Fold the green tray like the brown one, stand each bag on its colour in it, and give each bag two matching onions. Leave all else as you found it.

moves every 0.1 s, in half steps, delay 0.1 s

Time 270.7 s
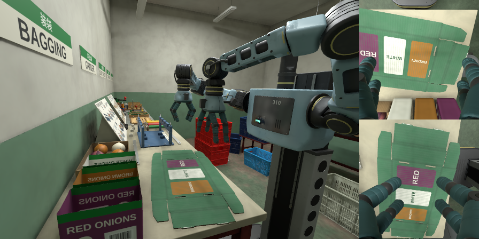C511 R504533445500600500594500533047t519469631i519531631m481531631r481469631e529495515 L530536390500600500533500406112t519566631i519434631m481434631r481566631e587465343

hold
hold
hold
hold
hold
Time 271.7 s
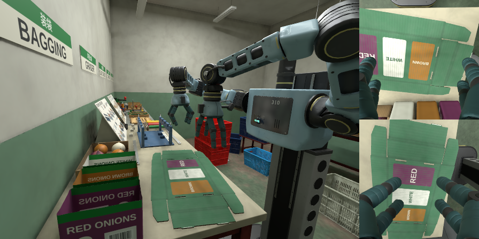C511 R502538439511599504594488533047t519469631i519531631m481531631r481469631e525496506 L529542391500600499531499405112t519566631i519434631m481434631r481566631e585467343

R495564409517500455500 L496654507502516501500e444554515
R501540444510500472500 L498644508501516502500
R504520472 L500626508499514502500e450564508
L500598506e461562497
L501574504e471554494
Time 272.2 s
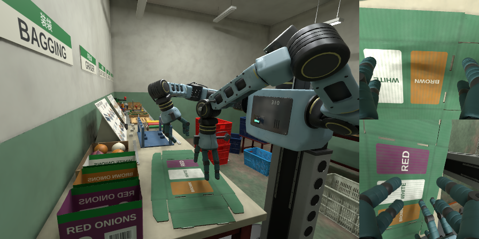C511 R501549423540591514586458530047t519469631i519531631m481531631r481469631e520502481 L527571392501600500521500402112t519566631i519434631m481434631r481566631e574477346

L501556502501502502500e480548490
L502544501e485544487
L502530499e489534488
hold
hold
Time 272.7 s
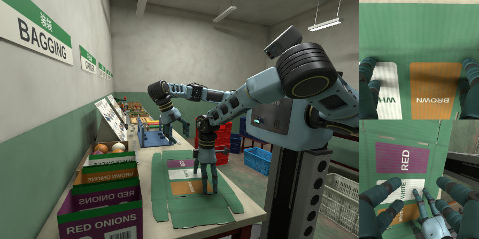C511 R501549423540591514586458530047t519469631i519531631m481531631r481469631e520503481 L527583392500600500518500402112t519567631i519434631m481434631r481567631e570487344

R500500500
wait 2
Lt500499501r500499501
hold
R498500499 Lt500498501r500498501
hold
R498500499
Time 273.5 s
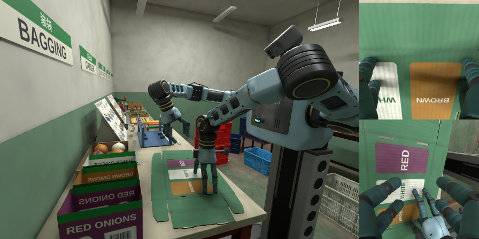C511 R501549423540591514586458530047t519469631i519531631m481531631r481469631e520503480 L527583392499600500518500402112t519567631i519433631m481434631r481567631e570487343

Li500501500
Lt500498500i500502500
Li500502501m500501501
hold
R500506494 L514512502
R501520484 L536512506501498498500r500498500
R499542468 L565512512501494498500t500498501m500502500
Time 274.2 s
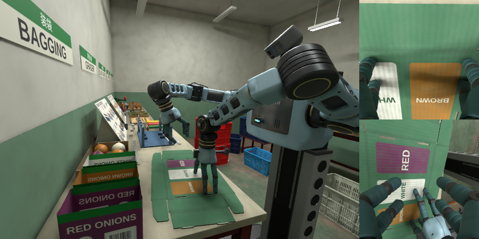C511 R501550422540591514586458530047t519469631i519531631m481531631r481469631e520503479 L528583393499600500518500402112t518566630i519433631m481433631r481567631e570487343

R499564452 L593512518501490498500
R501572446 L609512521501486498500e515468504
R502568449 L617512521501482498500i500503502e516464511
R502550463 L613512520501482498500e514464516
L603512519501484498500t501498502r500497502
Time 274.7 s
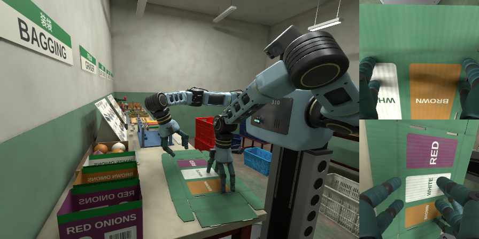C511 R500562414540590514585457530047t519469631i519531631m481531631r481469631e520508471 L545583396499600500526500404112t518566631i519433631m481433630r481566630e573481343

L579512514501488498500m500503502
Li500504501
Lt501497501
L513514499
hold
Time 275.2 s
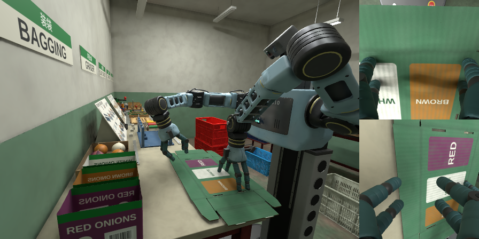C511 R500564412540591514585458530047t519469631i519531631m481531631r481469631e521510468 L556583398499600500532500405112t518566631i519434631m481433631r481567631e575476345

hold
Li500504501m500504501
hold
Lt502497500
R504498499
Li500504502
L509512498t501497501m500504502r500496501
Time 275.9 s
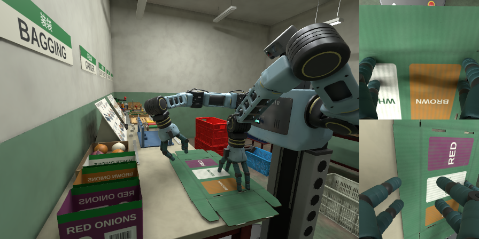C511 R500564412540591514586458530047t519469631i519531631m481531631r481469631e521510468 L556583398499600500532500405112t519566631i519433630m481433631r481567631e575476345

hold
Lm500505502
Lt501498502i500505502
R502502501
R503512503 L508512500498498506500r500496502
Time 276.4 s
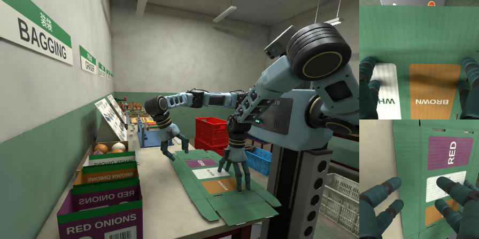C511 R501564412540591514586458530047t519469631i519531631m481531631r481469631e521510469 L556583398499600500532500405112t519566631i519433631m481433631r481566631e575476345

R505524504499502502500 L511512499494500513500
R505532505 L511512499492500521500t500497501m500505502
R504534507499502504500 L509512498491500524500
R503526505 L507512498491500524500
R503518503e499502504 L506512500491500523500m500506502
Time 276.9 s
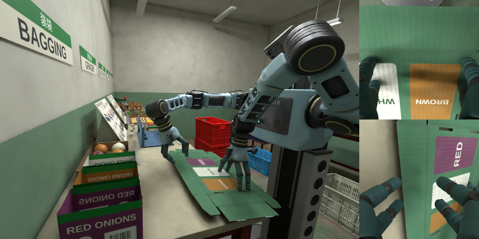C511 R501569413539591513586459529047t519469631i519531631m481531631r481469631e520513470 L556583398487599495532500405112t519566632i519434631m481433631r481566631e576471352

R508522502e499502504 L504512499495502517500t500498500e497488541
R515532504
R531532509
R540524513 L501508496501500498500t500498501
R534512512 L495492495502500492500
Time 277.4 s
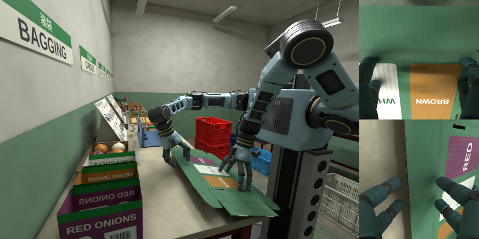C511 R503574414538591513587460529047t519469631i519531631m481531631r481469631e520514472 L557583399477597492532500405112t519566631i519434631m481434631r481567631e576469357

R521504506 L488476492504500487500
L467464491508500479500r500496502
L447460489510500474500t500501500i500501500m500501501r500499501
L431472488510500472500i500498499m500497499r500502499
R504500501 L426492489510500474500i500497499m500496499r500503499
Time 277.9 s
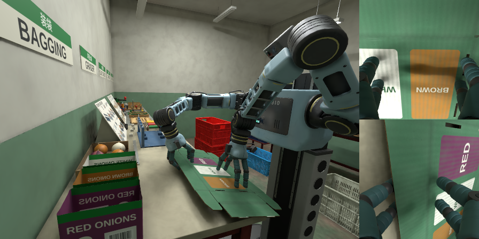C511 R507576415538591513587460529047t519469631i519531631m481531631r481469631e519514476 L552579397487599495532500405111t519564632i519438632m481438633r481563633e578470349

L441514494507500481500i500497499
L466532496m500498499r500502499e473540499
L486542498e476528510
L496544499e480522513
L500538500500500500500r500499500e483518510
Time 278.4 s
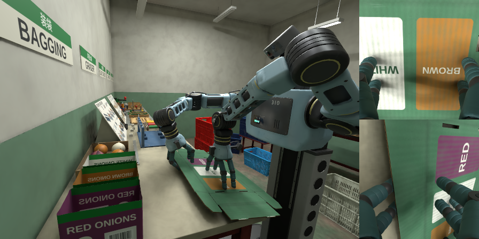C511 R507576415538591513587459529048t519467631i519531631m481531631r481467631e519514476 L542580396500600500532500405112t519566632i519434631m481434631r481567631e574479344

Ri500498500m500498500 Lm500499500
Rt500506499i500493499m500493499r500508499
Rt500510498i500488497m500488497r500514497 Lt499499500r500497501
Rt500512498i500486497m500486497r500518497 L502520499
R500494500t500507499i500493499m500493499r500512498
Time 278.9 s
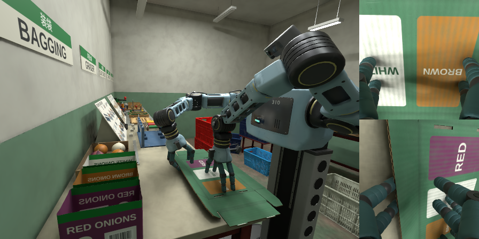C511 R507576415539591513586459529042t519468631i519526630m481526630r481468631e519514476 L542583396500600500532500405112t519567631i519434631m481435631r481568630e573480345

Rt500505499
Rt500502500i500502501m500502501r500504499 Lr500497502
R506490502t500501500i500505501m500505501r500502500 Lm500499500r500496502
R515480506499502502500t500501500i500505501m500505501r500501500
R526472510499502504500t500501500i500505501m500505501r500501500 Lt500498501
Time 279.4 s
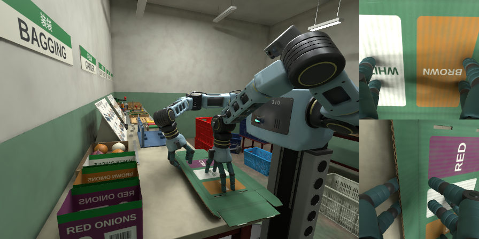C511 R508576415539591513587459529036t519470631i519522630m481522630r481470631e519514477 L542583396500600500532500405112t519567631i519433631m481434631r481567631e573480345

R536468512498502508500t500501500 Li500501501
R544472515497500512500i500503501m500503501 Lr500495502
R548476516494500513500r500504499 Lm500499500
R551484517494500513500e501476546
R553492517494500513500t500505499i500501500m500501500e502484544 Li500502500
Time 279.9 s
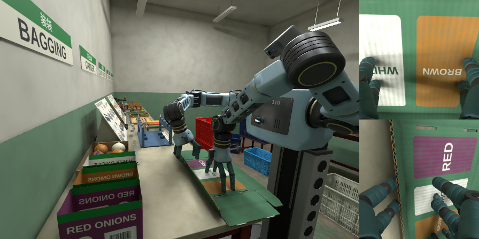C511 R515571418533594511589466529044t519466632i519525631m481525631r481465632e519511483 L542583396500600500531500405112t519566631i519433631m481434631r481567631e573480345

R554502515496500513500e503484534 Lr500495502
R551512517496500513500t500507499i500499500m500499500r500508499e503496534 Lm500499499
R548520516496500513500t500509498i500496499m500496499r500511498e502500528 Lt499498501i500502501
R544526513497500512500t500510499i500495499m500495499r500513499e502504528
R537524510497500510500t500508499r500511499e502502515 Li500503501r500494503
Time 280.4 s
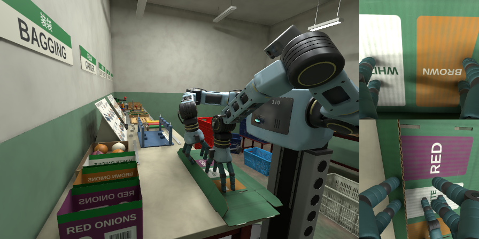C511 R524573421523597508592476530041t519467631i519524631m481524631r481466631e519509491 L542583396500600500531500405112t519566631i519433630m481434631r481567631e573480345

Rt500505500i500499500m500499500r500508499 Lm500499500
Rt500503499i500505500m500505500r500505499
Rt500505500i500503501m500503501
R510510503m500503501 Li500503502
Rt500506500 Lr500493502
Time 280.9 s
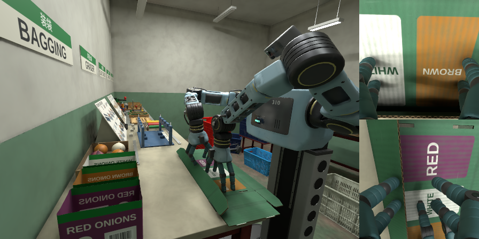C511 R526574422517598506594482530043t519466631i519525631m481526631r481465631e520508493 L542583396500600500531500405112t518566631i519433631m481434631r481567631e573481345

Lt500498501
R506510502 L497520497i500504502 B499500500
R504510499r500507500 L495518496 B497500500
R501510498i500501500 L491518493m500500501 B495499500
R497510495 L488518492 B494499500
R493510494 L484520489 B492499500
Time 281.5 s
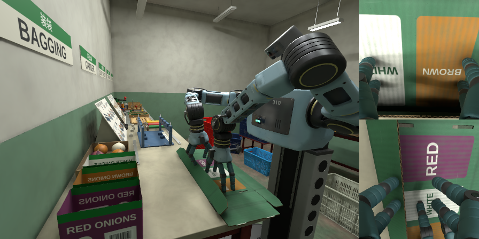C511 R526574422517598506594482530044t519465631i519525631m481526631r481464631e521508493 L542583396500600500531500405112t519566631i519433631m481433631r481566631e574481345

R488510492t500508499i500498499m500498499r500510499 L481520488i500505501 B490499500
R486510490t500509499i500497499m500497499r500511499 L479520486 B489498500
R482510489i500496499m500496499r500512499 L475520485 B488498500
R479510486 L471520483i500505502 B486498500
R475510485t500506499i500503500m500503500r500509499 L470520481m500501499r500493502 B485498500
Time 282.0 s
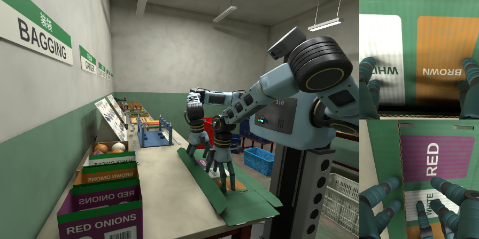C511 R527575422518598506594481530040t519466631i519522630m481523630r481465631e526509493 L542583397500600500531500405112t518566631i519434631m481433632r481566631e579483346

R475510485t500505500i500505501m500505501r500508500 L468520480e489518501 B485498500
R474508482i500506501m500505501r500507500 L466520480 B484498500
R470508481 L464518479r500493503 B483498500
R470510481t500506500i500501500m500500499r500509499 L465518477 B483498499
R470510481t500509499i500496499m500496499r500513498 L465518477m500501501 B483497499
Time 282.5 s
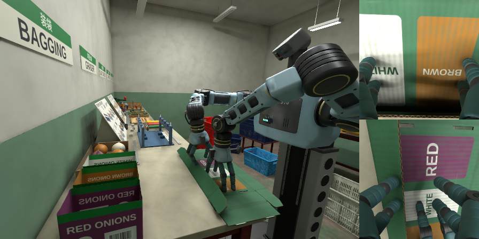C511 R527574422518598506593481530047t519465631i519528631m481527631r481464631e532510493 L542583397500600500531500405112t518566631i519434631m481434630r481567631e584485349

R470510481t500511498i500492498m500493498r500516497 L465518477 B484497500
R470510481t500511499r500516498 L466518480r500492503 B484498500
R472508482t500508500i500498500m500498500r500512499 L466518480t501497501 B484498500
R474508482t500505500i500503501m500503501r500509500 L466518480 B485498500
R478508483t500504500i500505501m500505501r500507500 L470518481i500505503 B486498500
